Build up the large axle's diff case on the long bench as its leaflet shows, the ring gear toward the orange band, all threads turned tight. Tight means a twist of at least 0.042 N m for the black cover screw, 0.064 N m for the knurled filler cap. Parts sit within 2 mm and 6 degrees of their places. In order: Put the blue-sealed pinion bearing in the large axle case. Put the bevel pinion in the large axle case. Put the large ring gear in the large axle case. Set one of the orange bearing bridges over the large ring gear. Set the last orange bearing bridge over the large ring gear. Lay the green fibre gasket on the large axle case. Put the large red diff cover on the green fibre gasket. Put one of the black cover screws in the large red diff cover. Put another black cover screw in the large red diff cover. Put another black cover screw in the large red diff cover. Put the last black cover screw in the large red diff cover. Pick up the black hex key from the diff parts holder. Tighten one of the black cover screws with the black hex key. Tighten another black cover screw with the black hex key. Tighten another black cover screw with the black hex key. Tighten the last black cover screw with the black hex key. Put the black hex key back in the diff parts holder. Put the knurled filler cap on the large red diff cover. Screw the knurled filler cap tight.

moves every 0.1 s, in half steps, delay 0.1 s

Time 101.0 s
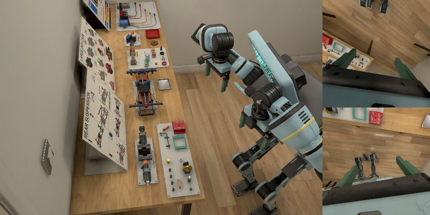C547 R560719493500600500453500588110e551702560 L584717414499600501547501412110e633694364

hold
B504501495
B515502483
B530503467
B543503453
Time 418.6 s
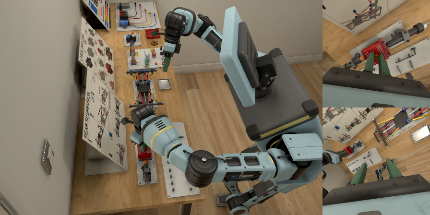C547 R505712510484596476517526595056e549700578 L480763434499600500560500580014e532711377

L500500500500602500500
L500500500500604500500
L500500500500606500500
L500500500500606500500
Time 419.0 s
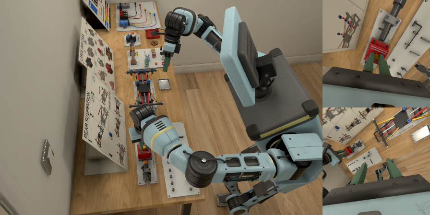C547 R505712510484596476517526595056e549700578 L480763434500600500598500522014e532712377

L500500500498606499500
L500500500498608499500
L500500500500606500500
L500500500500606500500
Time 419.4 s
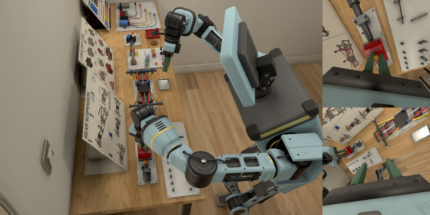C547 R505712510484596476517526595056e549700578 L480763434500600500583500444014e532713377

L500500500500606500500
L498500499500604500500
L498500499500586500500
L498500499500568500500
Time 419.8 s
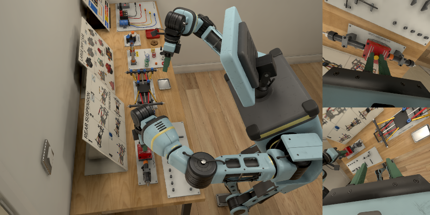C547 R505712510484596476517526595056e549700578 L480763434500600500518500402014e532714377

L499500502500560500500
L499500502500554500500
L499500502500534500500
L500500500500490500500
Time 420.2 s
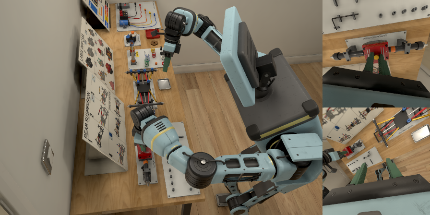C547 R505712510484596476517526595056e549700578 L480763434500600500472500404014e532714377

hold
hold
hold
hold
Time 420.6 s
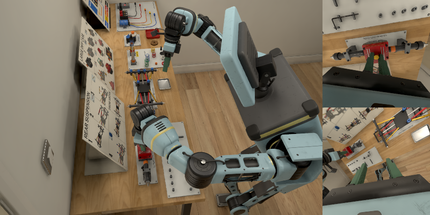C547 R505712510484596476517526595056e549700578 L480763434500600500476500403014e532714377

L500500500500510500500
L500500500500520500500
L500500500500518500500
L500500500500500500500
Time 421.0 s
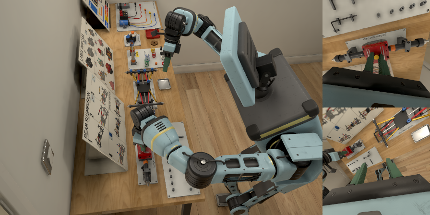C547 R505712510484596476517526595056e549700578 L480763434500600500468500405014e532714377

hold
hold
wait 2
L500500500500498500540
L500500500500500500540
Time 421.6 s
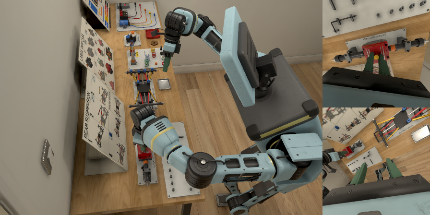C547 R505712510484596476517526595056e549700578 L480763434500600500470500405014e532714377

L500500500500500500539
hold
hold
hold
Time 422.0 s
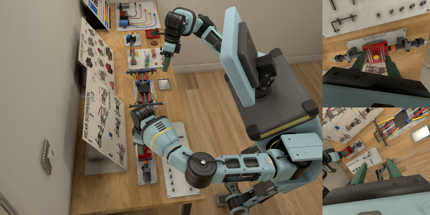C547 R505712510484596476517526595056e549700578 L480763434500600500470500405056e532714377

hold
L500486500
L500462500
L506450496
L513456488
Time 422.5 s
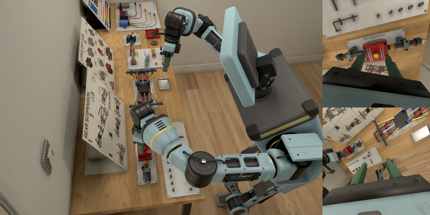C547 R505712510484596476517526595056e549700578 L480759434500600500470500405056e532712377

L527462474
L547462458
L563462445
L571468440
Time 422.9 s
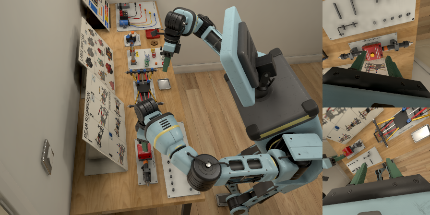C547 R505712510484596476517527595056e549700578 L486750429499600500470500405056e534708369

L575472437
L575476437
L575478437
L575480435e551476426
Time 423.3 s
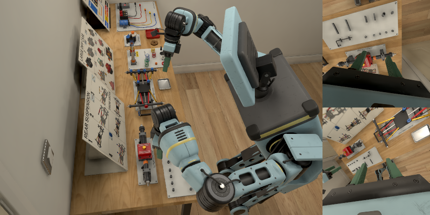C547 R505712510484596476517527595056e549700578 L502743415499600500470500405056e541706351

L565484444e551470436
L551488458e539482455
L532494474e524496473
L513496488e511496489
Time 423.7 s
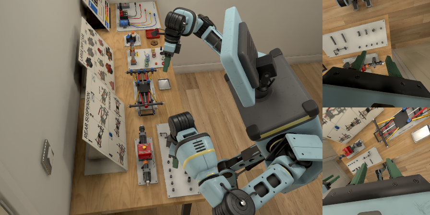C547 R505712510484596476517526595056e549700578 L516740403499600500470500405056e551702337

L504500495
hold
hold
hold
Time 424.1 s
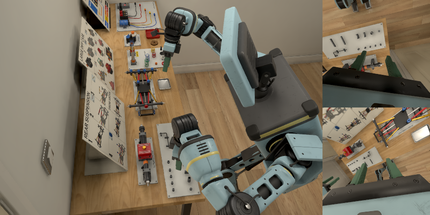C547 R505712510484596476517526595056e549700578 L518739402499600500470500405056e553701335

hold
hold
hold
hold
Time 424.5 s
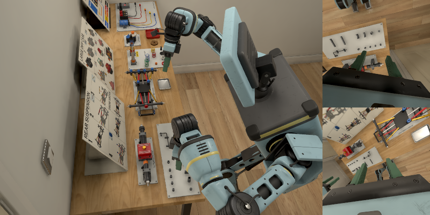C547 R505712510484596476517526595056e549700578 L518739402500600500470500405056e553701335

hold
hold
hold
hold
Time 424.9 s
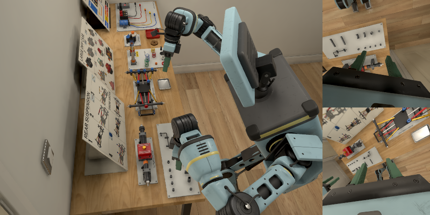C547 R505712510484596476517526595056e549700578 L518739402500600500470500405056e553701335

done
